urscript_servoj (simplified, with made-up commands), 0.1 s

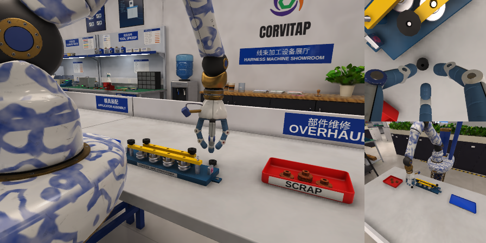R joints 21 41 9 105 -10 35 -29, 509 -106 884, 0 1 -100, 92 39 0, 30, tips 0 -23 146, 20 11 146, -20 12 147. Torso joints 589. Base. Camera -94 -361 1111, 84 50 -22, 52 -86 0
servoj([0.3616, 0.7175, 0.1615, 1.8239, -0.1702, 0.6144, -0.5006])
rq_move(201)
set_thumb([0.000, -0.023, 0.146])
set_index([0.020, 0.011, 0.146])
set_middle([-0.020, 0.012, 0.147])
set_torso([0.589])
set_base([0.000, 0.000, 0.0000])

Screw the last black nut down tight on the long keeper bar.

servoj([0.3575, 0.7639, 0.1480, 1.8123, -0.1788, 0.5738, -0.4961])
set_thumb([0.000, -0.022, 0.146])
set_middle([-0.020, 0.012, 0.146])
